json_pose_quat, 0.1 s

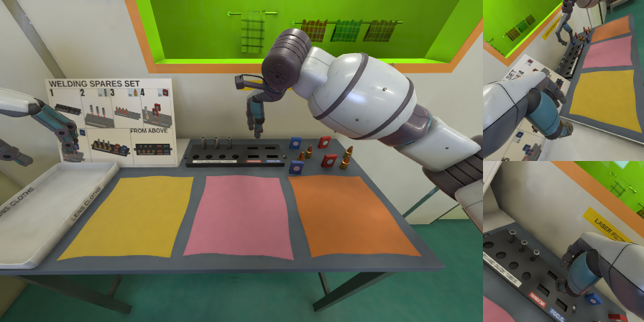R 775 -48 124, 1 0 -100, 98 19 1, 31, tips 21 32 153, 30 84 154, 5 84 154. L 567 447 182, 0 0 -100, -66 75 0, 50, tips 21 -23 153, 30 -93 155, 5 -93 154. Base. Head 0 40. Camera 273 0 401, 77 0 -64, 0 -100 0
{"right": {"position": [0.775, -0.048, 0.124], "rotation": [0.003, 0.637, 0.770, 0.005], "gripper": 0.031, "thumb": [0.021, 0.032, 0.153], "index": [0.030, 0.084, 0.154], "middle": [0.005, 0.084, 0.154]}, "left": {"position": [0.567, 0.447, 0.182], "rotation": [0.001, 0.353, -0.936, 0.000], "gripper": 0.050, "thumb": [0.021, -0.023, 0.153], "index": [0.030, -0.093, 0.155], "middle": [0.005, -0.093, 0.154]}, "base": [0.000, 0.000, 0.000], "head": [0.002, 0.700]}

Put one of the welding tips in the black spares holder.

{"right": {"position": [0.760, -0.102, 0.123], "rotation": [0.000, 0.614, 0.790, 0.003]}, "left": {"rotation": [0.002, 0.353, -0.936, -0.001]}}
